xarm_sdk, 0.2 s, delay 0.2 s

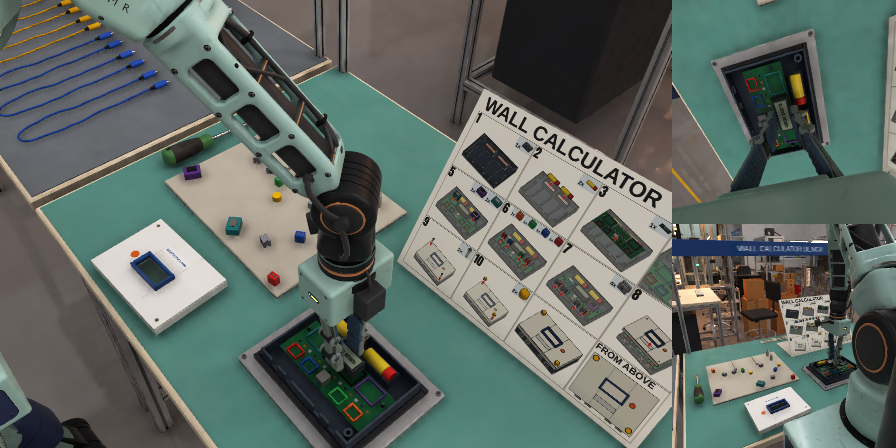R 444 -242 66, 0 0 -100, 100 0 0, 23. Base. Camera 140 -582 790, 44 52 -73, 76 -65 0
arm.set_servo_cartesian([443.6, -242.3, 66.2, -179.9, 0.2, 89.8])
arm.set_gripper_position(140)
base.move(0.0, 0.0, 0.0)

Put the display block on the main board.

arm.set_servo_cartesian([442.0, -244.2, 53.4, -179.5, -0.1, 89.8])
arm.set_gripper_position(81)
base.move(0.2, -0.1, 0.0)
